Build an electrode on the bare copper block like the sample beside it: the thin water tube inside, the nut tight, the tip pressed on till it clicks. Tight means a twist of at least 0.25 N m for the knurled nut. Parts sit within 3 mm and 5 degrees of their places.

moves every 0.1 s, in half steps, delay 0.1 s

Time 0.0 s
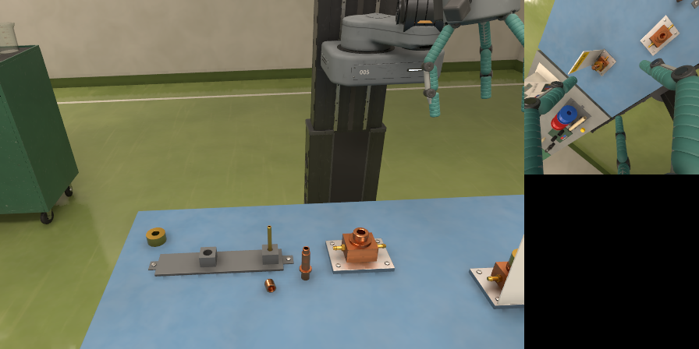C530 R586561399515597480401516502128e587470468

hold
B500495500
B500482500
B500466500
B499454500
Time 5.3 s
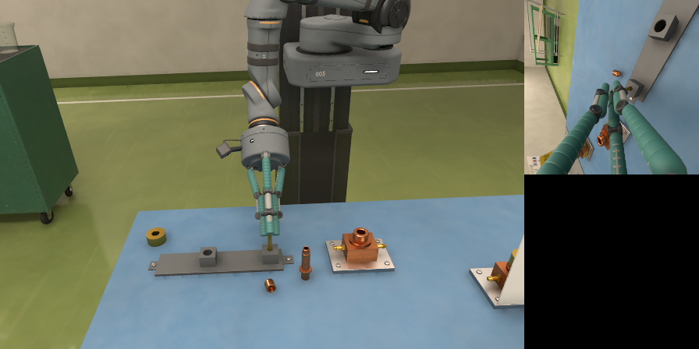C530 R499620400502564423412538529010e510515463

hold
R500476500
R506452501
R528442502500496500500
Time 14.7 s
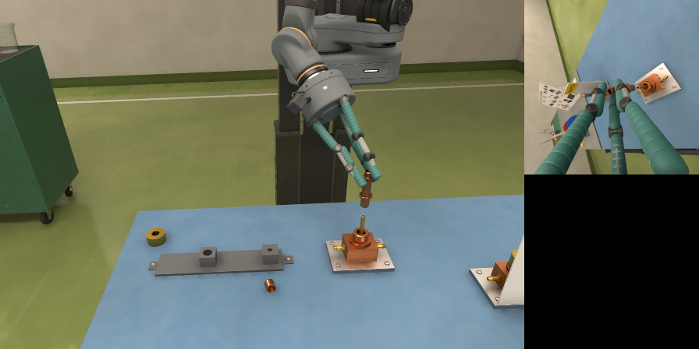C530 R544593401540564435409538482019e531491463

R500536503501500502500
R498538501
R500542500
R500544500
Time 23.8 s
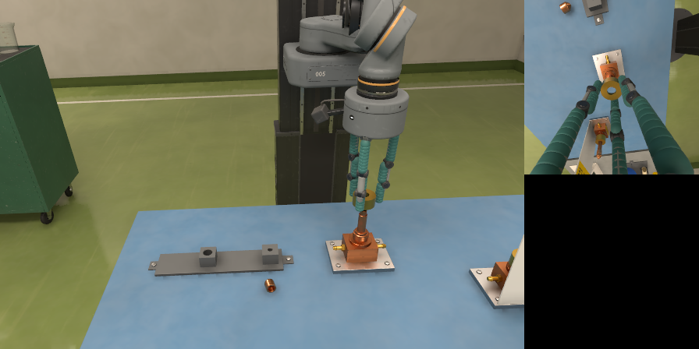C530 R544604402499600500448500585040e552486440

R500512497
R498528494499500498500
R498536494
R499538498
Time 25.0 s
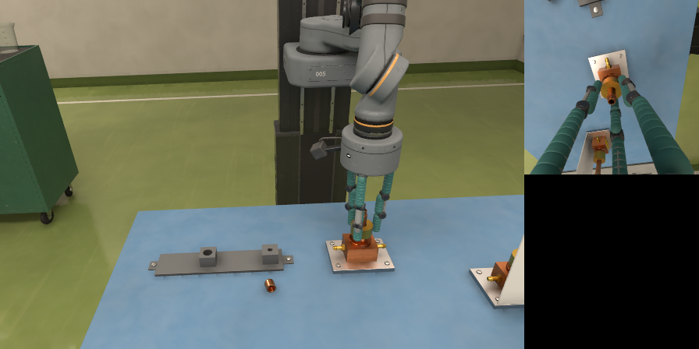C530 R544621401500600499448501585040e550497432

R497498500498504501500
R497498500498524501500
R497498500500550500500
R497500500500578500500
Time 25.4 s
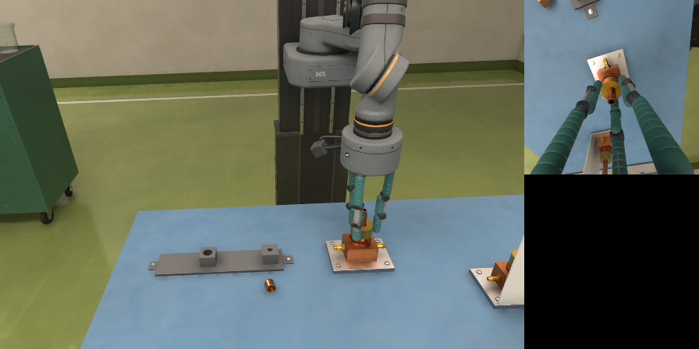C530 R544621401500600499459501591040e550497432

R500500500500598500500
R500500500500604500500e510510510
R500500500500606500500
R500500500500606500500
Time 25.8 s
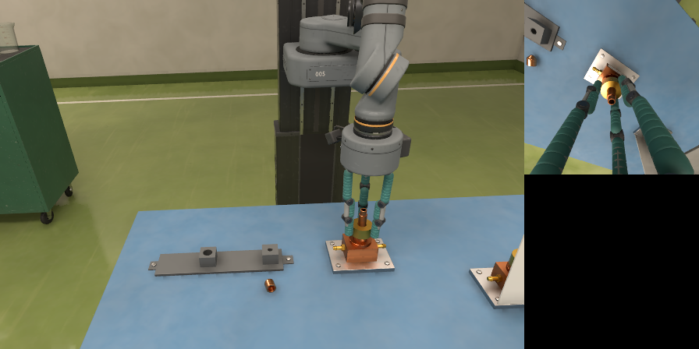C530 R544621401500600499530501595040e551498433

R500500500502606499500
R500500500502606499500
R500500500502606499500
R500500500502606499500
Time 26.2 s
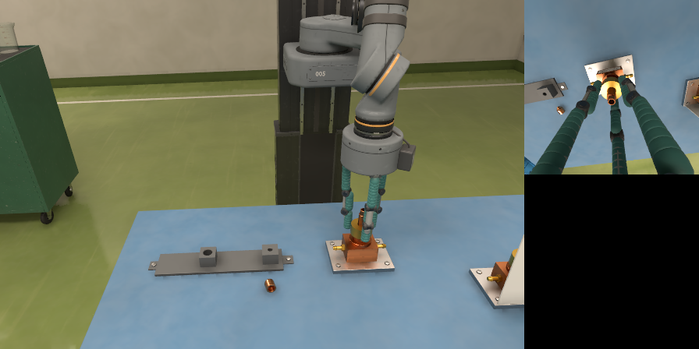C530 R544621401500600499590501543040e553499435

R500500500502606499500e506512508
R500500500502606499500
R501500502500606497500
R500500500500606497500
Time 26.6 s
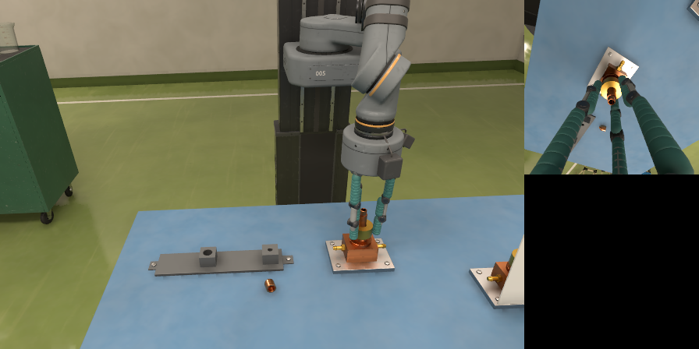C530 R544621401499600499594500465040e554501437

R500500500500606497500
R500500500500606497500
R501500502500606497500
R501500502500606497500
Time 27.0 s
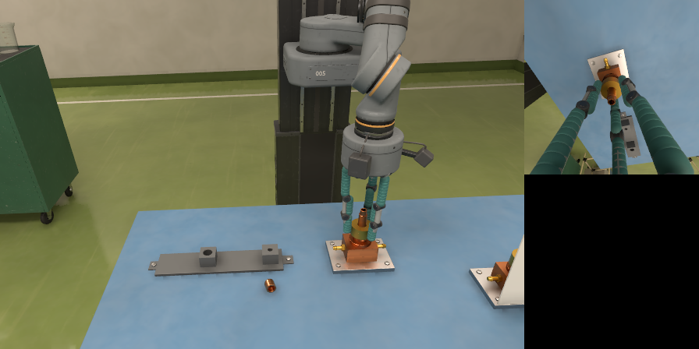C530 R544621401499600499539500408040e555502438

R501500502500606497500e503510510
R500500500500606497500
R501500502500606497500
R502500499500606497500
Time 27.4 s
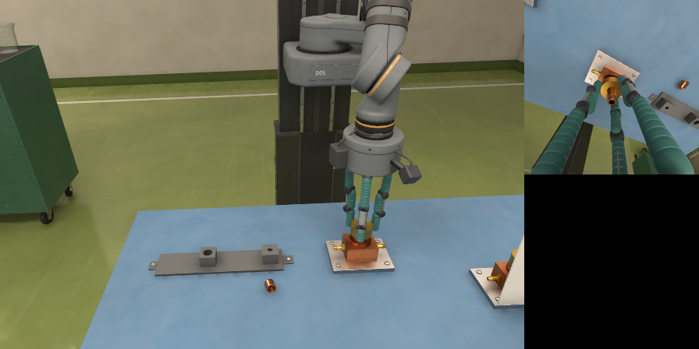C530 R544621401499600499460499408040e556504440

R503500500500606497500
R503500500500606497500
R503500500500604497500
R502500499500586497500
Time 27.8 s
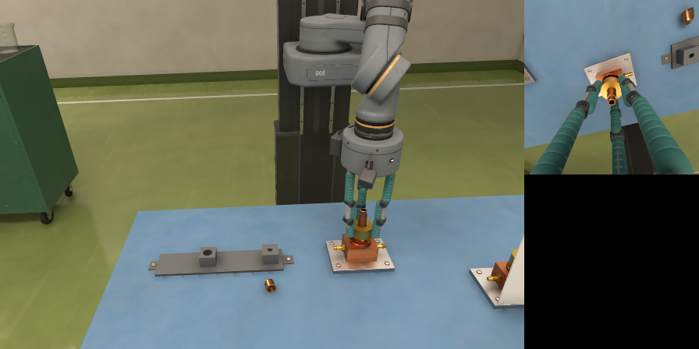C530 R544621401500600500406499466040e556505441

R502500499500562497500
R502500499499534498500
Re501506509
hold
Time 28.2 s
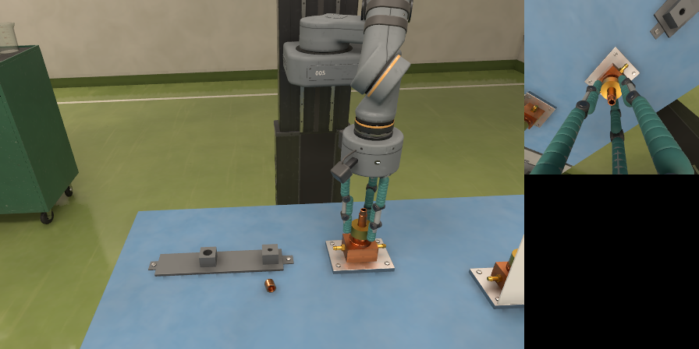C530 R544621401500600500400500505040e557506441

R503500500499500498500
hold
R503500500499496498510
R503500500499476498500
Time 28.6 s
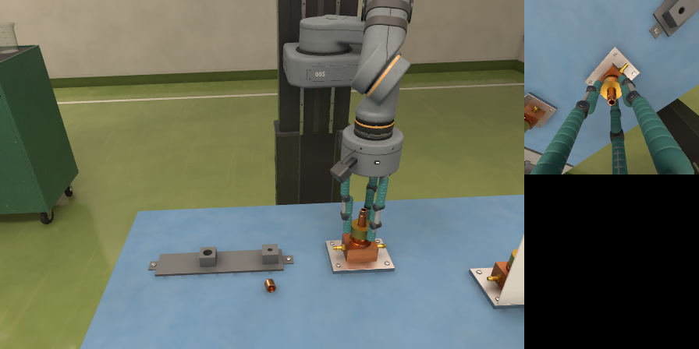C530 R544621401500600500400500505040e557506442

R500500500499450498500
R497500500500424500500
R497500500498406501500
R500500500498398501500
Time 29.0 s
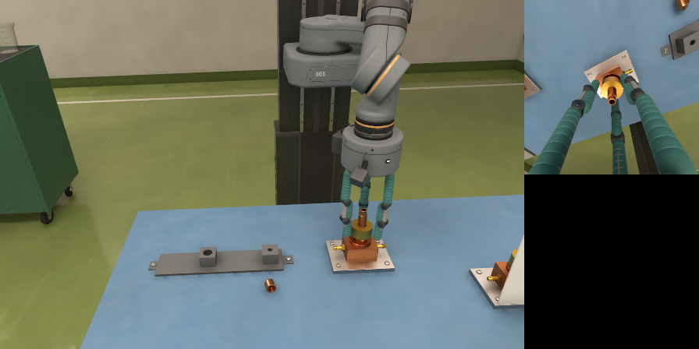C530 R544621401500600500408500461050e557506442

R501500502500396500500
R499500498500396500500
R499500498500398500500
R500500500500398500500
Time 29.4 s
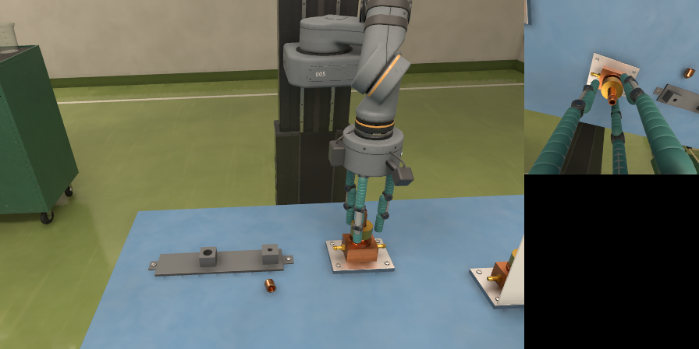C530 R544621401500600499462499407050e556504440

R501500502500396500500
R500500500500396500500
R499500498500396500500
R500500500500398500500
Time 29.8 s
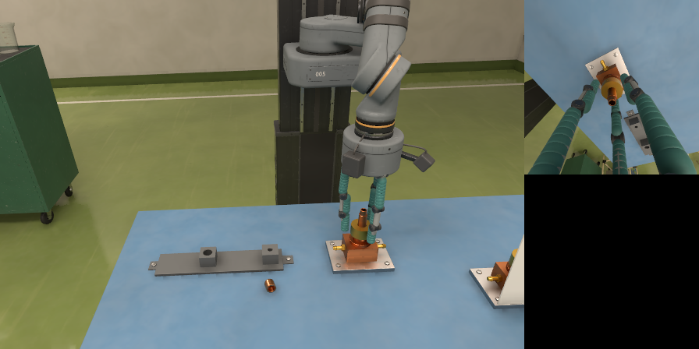C530 R544621401499600499540499408050e555502438

R500500500500398500500e498496497
R500500500500396500500
R500500500500396500500
R500500500500398500500
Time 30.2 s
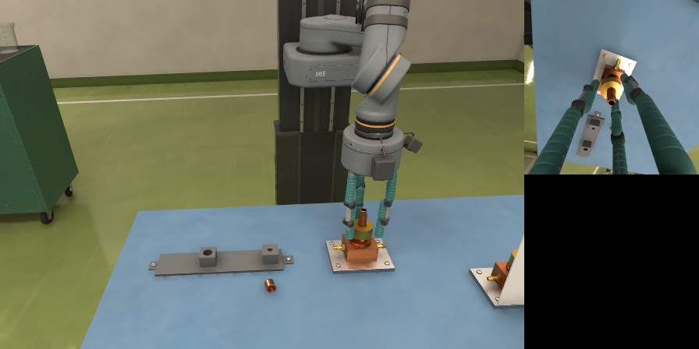C530 R544621401500600499593500464050e554501437

R498500501500398500500
R500500500500396500500
R500500500500396500500
R500500500500398500500e496500495
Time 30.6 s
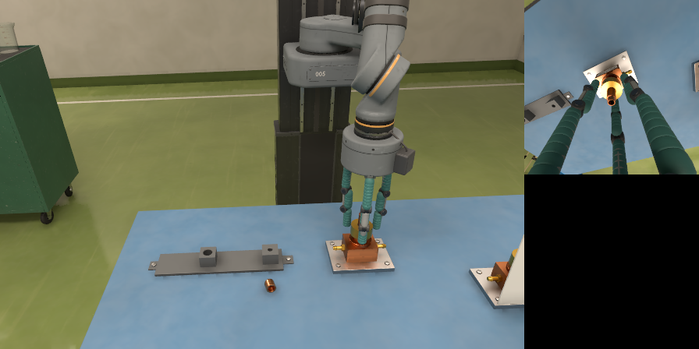C530 R544621401500600499591501541050e553499435

R500500500500398500500
R500500500500398500500
R500500500500396500500
R500500500500396500500
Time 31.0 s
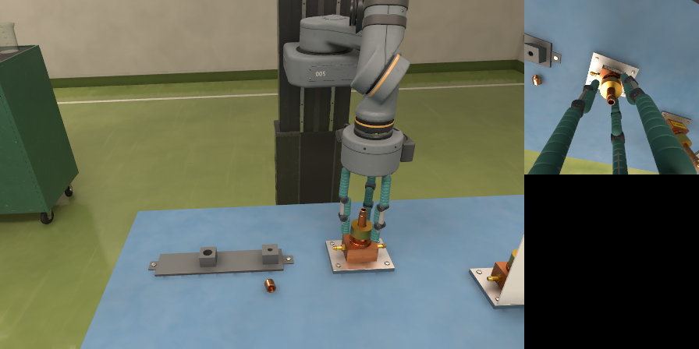C530 R544621401500600499535501594050e552498434

R500500500500398500500
R498500501500398500500
R500500500500400500500
R500500500500416500500
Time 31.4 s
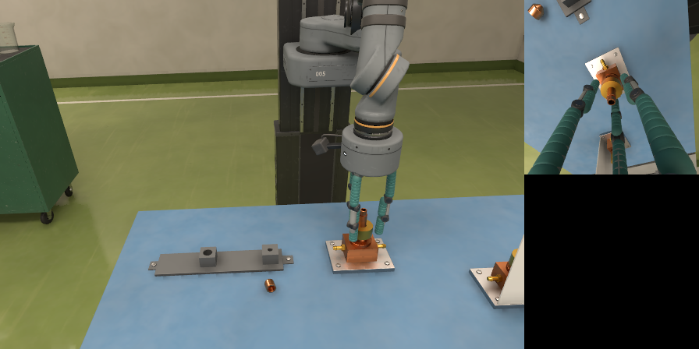C530 R544621401500600499458501591050e550497432

R500500500498442501482
R500500500500492500500
R500500500500540500500
R500500500500576500500
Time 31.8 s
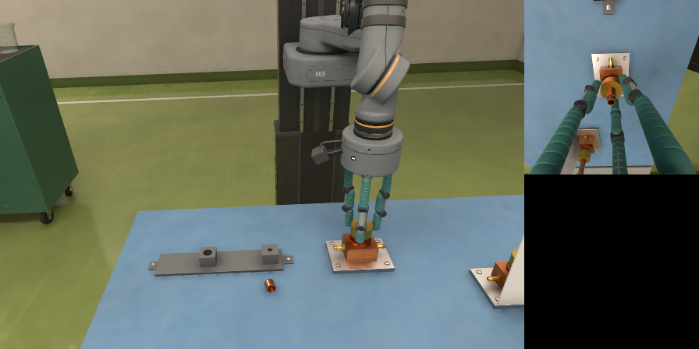C530 R544621401500600499437501577042e550497431

R500500500500598500500e511506515
R500500500500606500500
R500500500500606500500
R500500500502606499500
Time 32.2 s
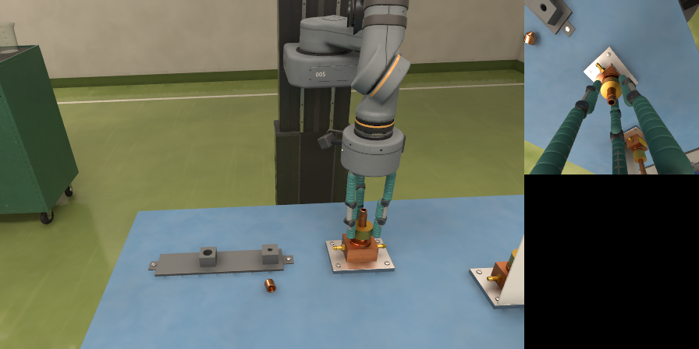C530 R544621401500600499505501600041e551498433

R500500500500608497500
R500500500499608498500
R500500500499606498500
R500500500500606497500
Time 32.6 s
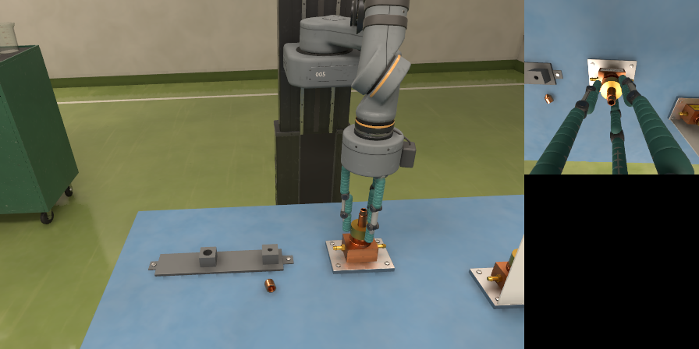C530 R544621401499600499576501565041e553499434

R500500500500606497500
R500500500499608498500e505510511
R500500500499608498500
R500500500499606498500
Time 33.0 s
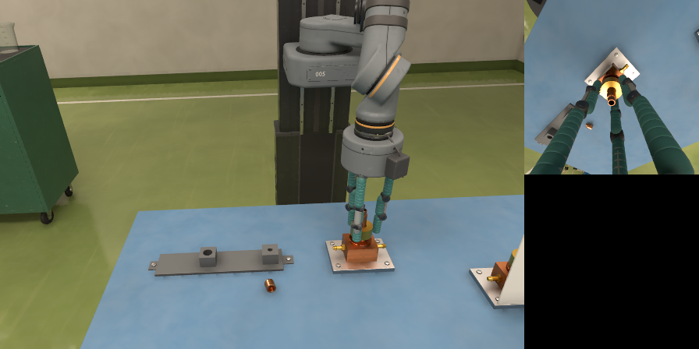C530 R544621401499600499599500489041e554500436

R500500500499606498500
R500500500499606498500
R500500500499606498500
R500500500499608498500
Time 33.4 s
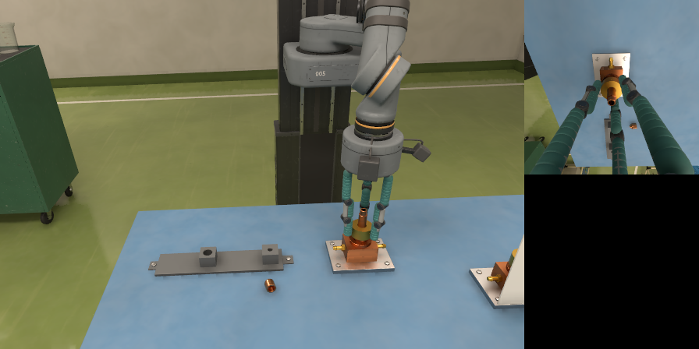C530 R544621401499600499560500420041e555502437

R500500500499608498500
R500500500499606498500e504510512
R500500500499606498500
R501500502499606498500
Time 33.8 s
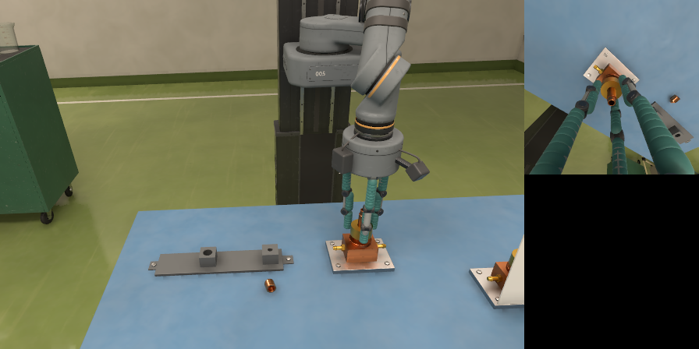C530 R544621401500600500483499402041e555503439

R500500500499606498500
R500500500499606498500
R500500500499608498500
R500500500499608498500
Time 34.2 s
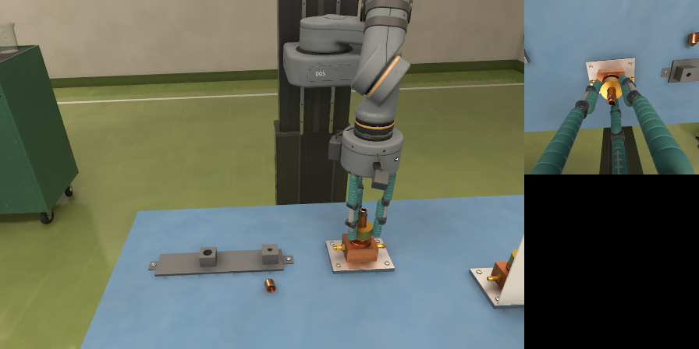C530 R544621401500600500416499445041e556505440

R500500500499604498500
R500500500499586498500e501508509
R500500500499564498500
R500500500500534500500
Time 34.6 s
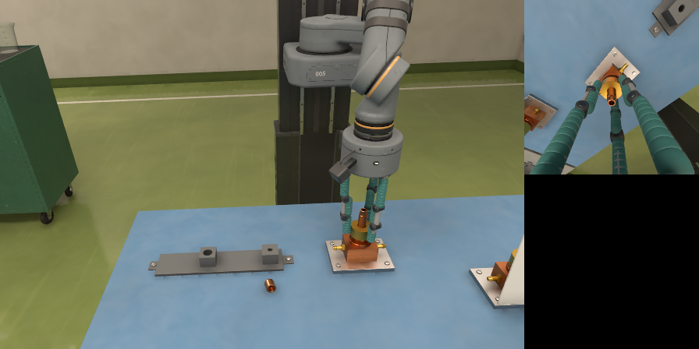C530 R544621401500600499401500513041e557506442

hold
R500500500499502498500
hold
hold
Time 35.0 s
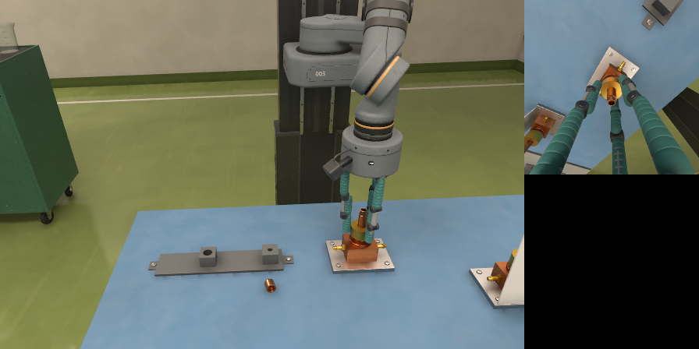C530 R544621401500600499403500523041e557507442

R500500500500474500510
R500500500500446500508
R500500500499422498500
R500500500499402498500
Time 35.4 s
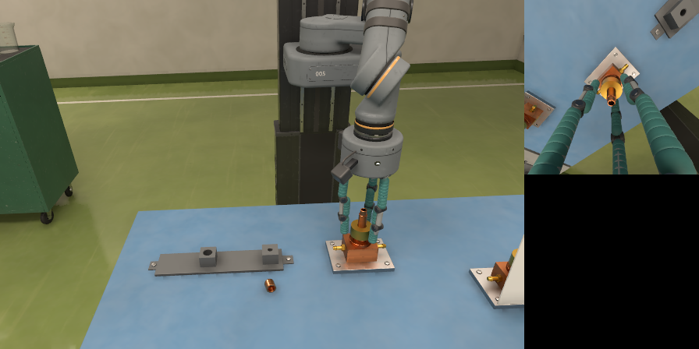C530 R544622401500600500400500495049e557506442

R500500500498394501500
R501500502498394501500
R500500500500394500500
R500500500500394500500e498498497
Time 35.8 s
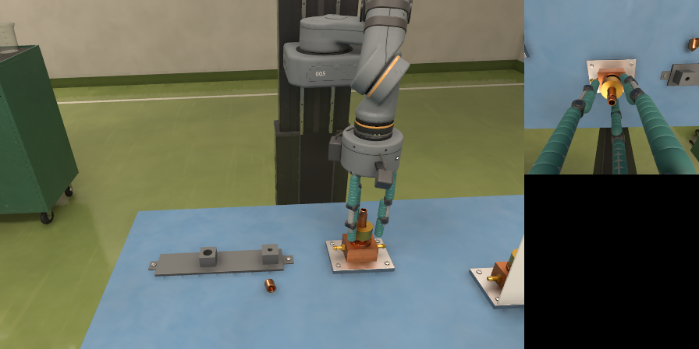C530 R544622402500600499434499425049e556504440

R499500498500394500500
R501500502500392500500
R500500500500394500500
R500500500500394500500
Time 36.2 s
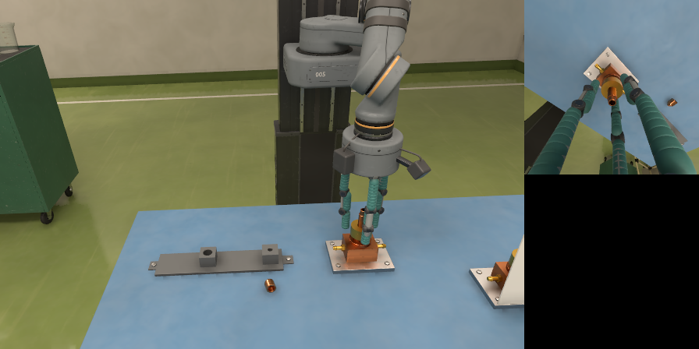C530 R544622401500600499510499400049e555503439

R500500500500394500500
R500500500500394500500
R500500500500394500500
R500500500500394500500
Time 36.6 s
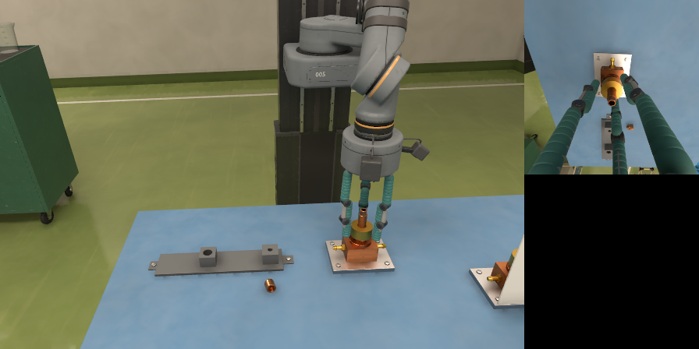C530 R544622401500600499579500439049e554502437

R499500498500394500500e498498497
R500500500500394500500
R501500502500392500500
R498500501500392500500
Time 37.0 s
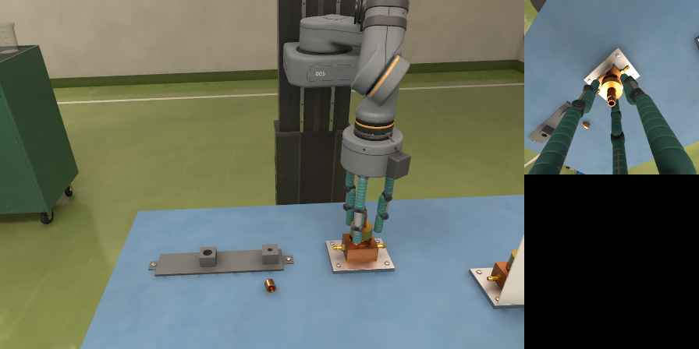C530 R544622401500600499599500515049e554501436

R499500498500394500500
R500500500500394500500
R501500502500394500500
R500500500500394500500
